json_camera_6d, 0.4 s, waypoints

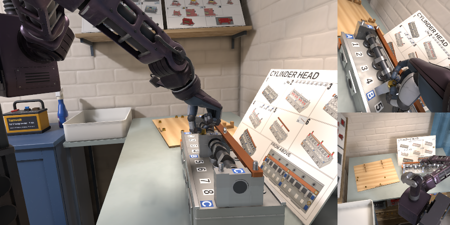R 85 50 536, 5 98 20, 87 -15 48, 8, tips 11 25 90, 20 53 91, 5 38 58, -8 35 52, -18 33 48. Base. Camera 294, -5 -98 -21
{"arm": {"position": [0.085, 0.050, 0.536], "rotation": [-0.497, -0.151, 0.855, 0.866, -0.148, 0.477], "gripper": 0.008, "thumb": [0.011, 0.025, 0.090], "index": [0.020, 0.053, 0.091], "middle": [0.005, 0.038, 0.058], "ring": [-0.008, 0.035, 0.052], "little": [-0.018, 0.033, 0.048]}, "base": [0.000, 0.000, 0.000]}

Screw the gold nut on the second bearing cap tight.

{"arm": {"position": [0.085, 0.049, 0.536], "rotation": [-0.496, -0.156, 0.854, 0.866, -0.155, 0.475], "gripper": 0.000, "thumb": [0.010, 0.035, 0.089], "index": [0.020, 0.042, 0.089], "middle": [0.005, 0.038, 0.058], "ring": [-0.008, 0.035, 0.051], "little": [-0.018, 0.033, 0.048]}, "base": [0.000, 0.000, 0.001]}
